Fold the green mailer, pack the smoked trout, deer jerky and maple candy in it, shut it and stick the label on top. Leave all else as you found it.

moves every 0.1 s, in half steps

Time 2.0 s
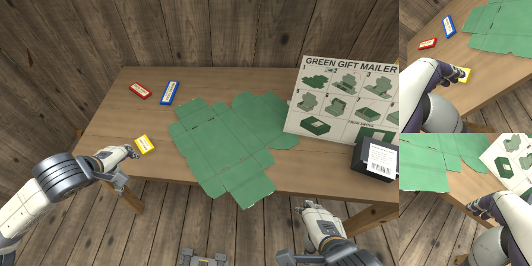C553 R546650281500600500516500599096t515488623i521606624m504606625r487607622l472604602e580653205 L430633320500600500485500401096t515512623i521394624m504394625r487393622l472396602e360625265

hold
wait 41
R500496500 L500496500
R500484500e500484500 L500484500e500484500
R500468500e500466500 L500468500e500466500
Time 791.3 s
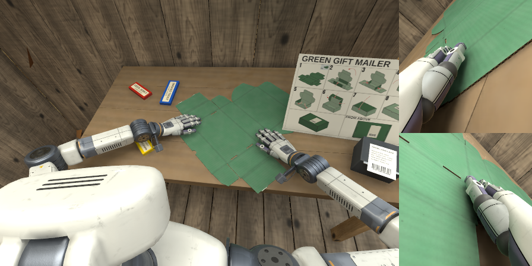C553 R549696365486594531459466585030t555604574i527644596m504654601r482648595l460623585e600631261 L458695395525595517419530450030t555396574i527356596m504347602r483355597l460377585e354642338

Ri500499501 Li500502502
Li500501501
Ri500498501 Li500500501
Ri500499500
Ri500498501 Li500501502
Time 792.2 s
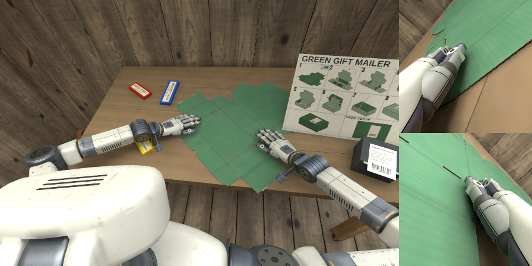C553 R549696365486594531460466585030t555604574i527644595m504654602r482648595l460623585e600631261 L458695395525595517419530450029t555396574i527357597m504347602r483355597l460377585e354642338

Ri500500501
Ri499498504
Rm501474521 Li500502502
Ri499499501
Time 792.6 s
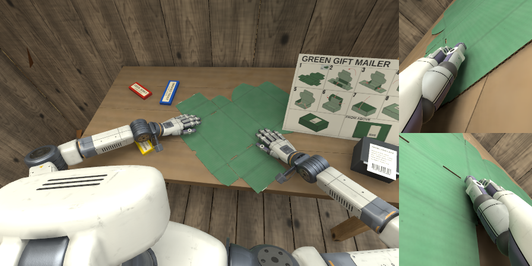C553 R549696365486594531459466585030t555604574i527644596m504654601r482648595l460623585e600631261 L458695395525595517419530450029t555396574i527357597m504347602r483355597l460377585e354642338

Ri500499501
hold
Li500502503
Ri499499502m501473522 Lm492521517
hold
Ri499498502 Li501502502
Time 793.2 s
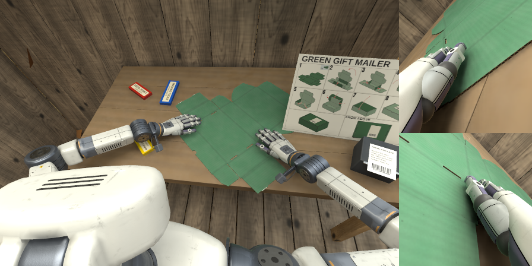C553 R549696365486594531459466585030t555604574i527644596m504654601r482648595l460623585e600631261 L458695395525595517419531450029t555396574i527357597m504347602r483355597l460377585e354642338

Li501501501
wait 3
Ri500498502 Li500502502
hold
Ri500498503m502473522
hold
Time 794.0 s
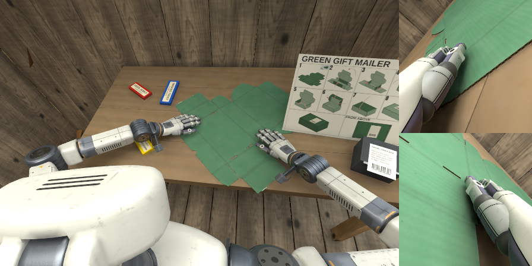C553 R549696365486594531459466585030t555604574i527644596m504654602r482648595l460623585e600631261 L458695395525595517419530450029t555396574i527357597m504347602r483355597l460377585e354642338

Ri499498503
Lm493520517
Ri499499502
Ri499499501
Ri499498502
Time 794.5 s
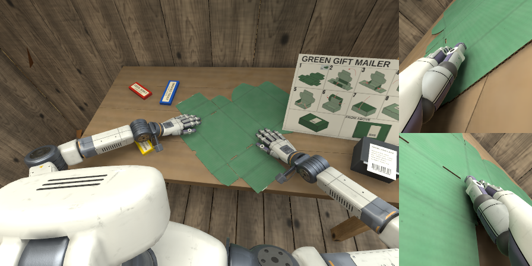C553 R549695365486594531460466585030t555604574i527643597m504653602r482648595l460623585e600631261 L458695395525595517419530450029t555396574i527357597m504347602r483355597l460377585e354642338

Rm501473521
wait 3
Ri500500499
Ri500500499 Lm492520518
Ri500500499m502475519
Ri500500498 Lm492521518
Ri500500498
Ri500501497
Ri500502496m502476519
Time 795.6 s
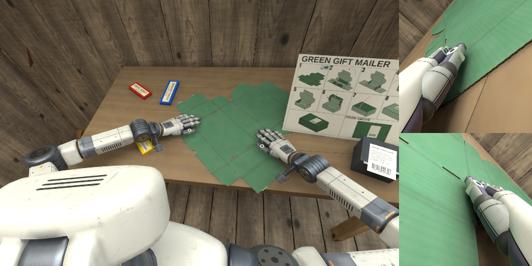C553 R549695365486594531460466585029t555604574i526643598m504653602r482648595l460623585e600631261 L458695395525595517419531450030t555396574i527357597m504347602r483355597l460377585e354642338

Ri501502495 Lm492520517
Ri501503494 Li500501502
Ri501502494
Ri500499501 Lm492520516
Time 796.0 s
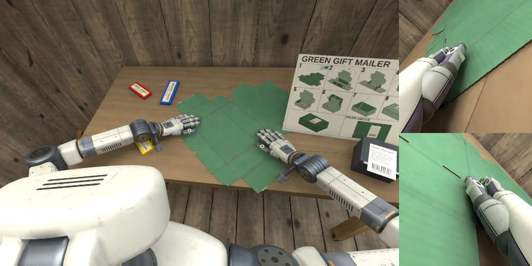C553 R549696365486594531460466585031t555604574i527646592m505654601r482648595l460623585e600631261 L457695395525595517419531450030t555396574i527356597m504347602r483355597l460377585e354642338

Ri499498505 Li500501501
Rm501474521 Lm492519516
Lm492520516
Li500502502
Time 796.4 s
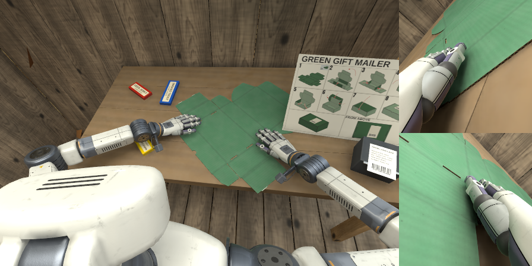C553 R549696365486594531460466585031t555604574i527645596m505654601r482648595l460623585e600631261 L458695395525595517419531450029t555396574i527357598m504347602r483355597l460377585e354642338

Ri500498502 Li500501500
Ri500497502 Lm493520517
Ri500498501m501474522 L491528506i500500499
Li500500499
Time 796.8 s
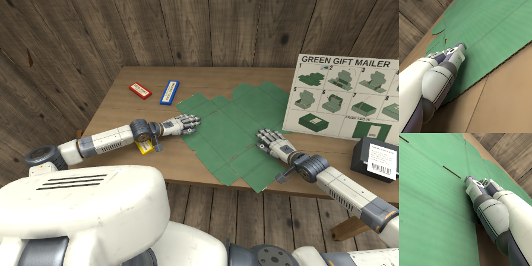C553 R549696365486594531460466585030t555604574i527644596m505654601r482648595l460623585e600631261 L458695395525595517419531450029t555396574i527357598m504347602r483355597l460377585e354642338

Ri500499501 Li500500499m492519516
Ri501500500 Li500500498
Li500500498
Ri500500501m500474521 Li500499497
Li501498496
Ri500498502 Li501498495
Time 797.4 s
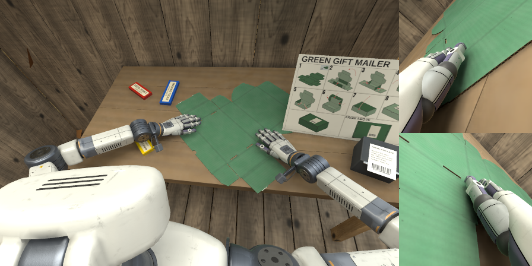C553 R549696365486594531460466585031t555604574i527644596m504654601r482648595l460623585e600631261 L458695395525595517419530450030t555396574i527356597m504347602r483355597l460377585e354642338

Ri500498503 Li501497494
Rm501473521
Ri500498503 Li500501502
Ri500496504 Lm493519517
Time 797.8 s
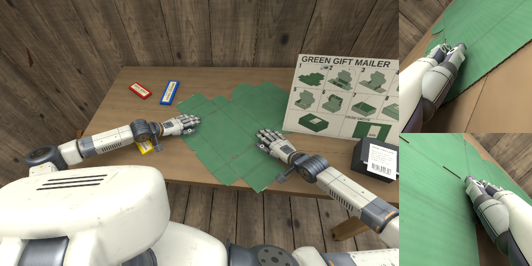C553 R549695365486594531459466585030t555604574i527644597m504653602r482648595l460623585e600631261 L458695395525595517419530450031t555396574i527355594m504346601r483355597l460377585e354642338

Ri500495505 Lr500501501
Ri500496503 Li499501502
Ri500499500
Li499502502m493521518
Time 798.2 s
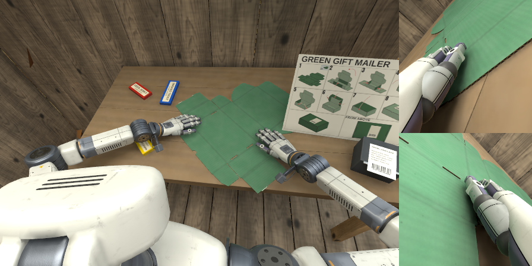C553 R549695365486594531460466585029t555604574i527643597m504653602r482648595l460623585e600631261 L457695395525595517419530450031t555396574i527355596m504346601r483355597l460377585e354642338

Ri500498502 Li500501501r500501502
Li500502502
hold
hold
Ri500498503 Lm493521518r499502502
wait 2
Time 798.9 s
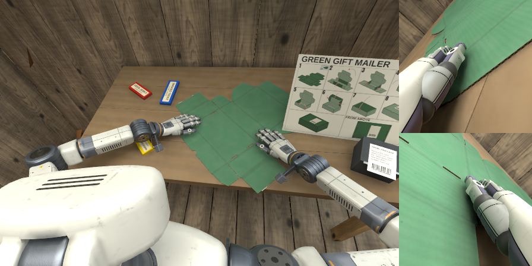C553 R549695365486594531460466585030t555604574i527643597m504653602r482648595l460623585e600631261 L458695395525595517419530450030t555396574i527356596m504346602r482355598l460377585e354642338

Ri500499502 Li499502502r499500500
Rm501474520
Ri500499501 Lr500501500
Ri500496504 Li500502503r500500499
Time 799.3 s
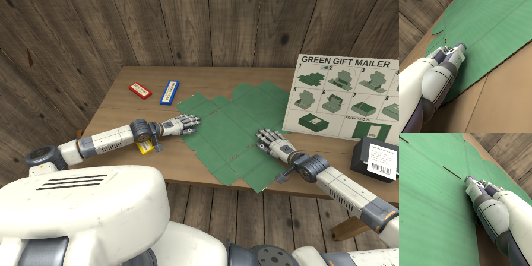C553 R549695365486594531459466585030t555604574i527644597m504653602r482648595l460623585e600631261 L458695395525595517419530450030t555396574i527357596m504346602r482355597l460377585e354642338

Lr500501500
Ri500499501
Ri500499501m501475521 Lr500500501
Li500501502r500499499
Lr501500501
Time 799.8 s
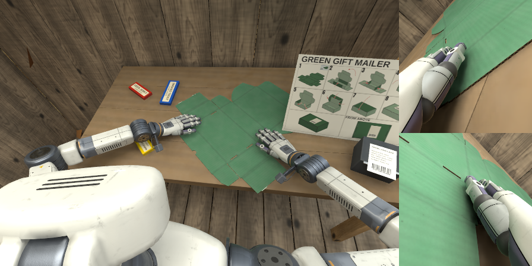C553 R549696365486594531460466585030t555604574i527644596m504654601r482648595l460623585e600631261 L458695395525595517419530450030t555396574i527356597m504346602r482355597l460377585e354642338

Li500502502
Ri500498502 Li499503503
Rm501475521 Lm493521518
Li500502501
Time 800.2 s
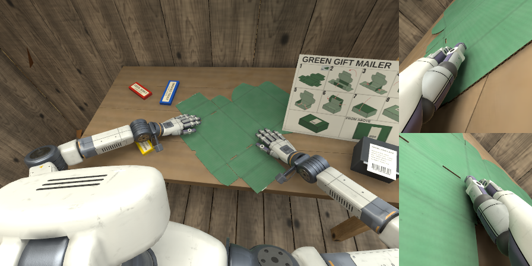C553 R549696365486594531459466585030t555604574i527644596m505654602r482648595l460623585e600631261 L458695395525595517419530450030t555396574i526357597m504347602r483355597l460377585e354642338

Li500502502
Ri500498503 Lr500500499
Rm501475520
Ri500497503
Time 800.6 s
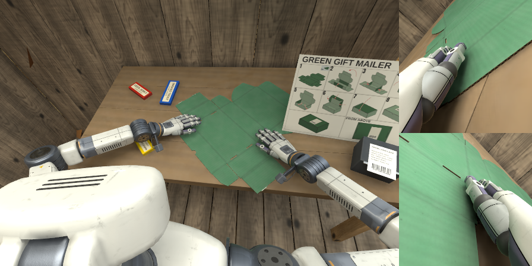C553 R549696365486594531459466585030t555604574i527644596m505654602r482648595l460623585e600631261 L458695395525595517419530450030t555396574i527357597m504346602r482355597l460377585e354642338

Ri500498502 Lr500500501
Rm501474520 Lr500500501
Ri499498502
Rm500474520
Ri499497503
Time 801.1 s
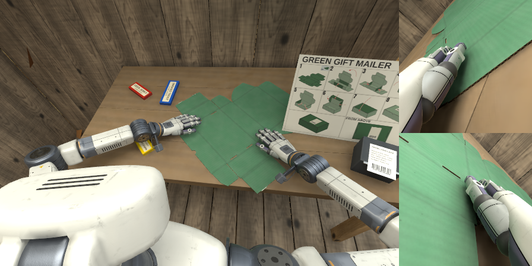C553 R549695365486594531459466585029t555604574i527643597m504653602r482648595l460623585e600631261 L457695395525595517419530450030t555396574i527357597m504346602r482355597l460377585e354642338

hold
Rm500474521 Lm493522518
hold
hold
Rm501475521
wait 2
Ri499497504 Lm493521517
hold
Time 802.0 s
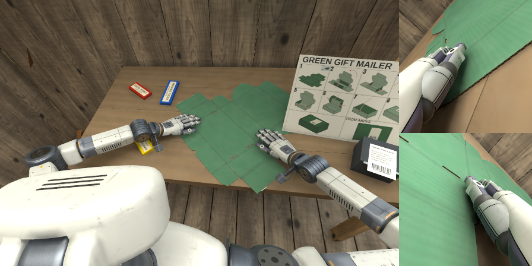C553 R549695365486594531459466585030t555604574i527643597m505654602r482648595l460623585e600631261 L458695395525595517419530450029t555396574i527357597m504347602r482355597l460377585e354642338

Ri499497503m500475520
hold
Rm500475520 Li500501502
Rm500475520
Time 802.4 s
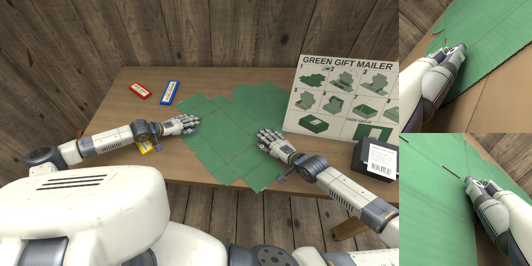C553 R549695365486594531459466585029t555604574i527643597m505653602r482648595l460623585e600631261 L458695395525595517419530450030t555396574i527356597m504347602r482355597l460377585e354642338

Ri500497503
Ri500497504 Li500501501
Li500502502
Ri499498503m500475519 Li501501501
R505530496484502495500
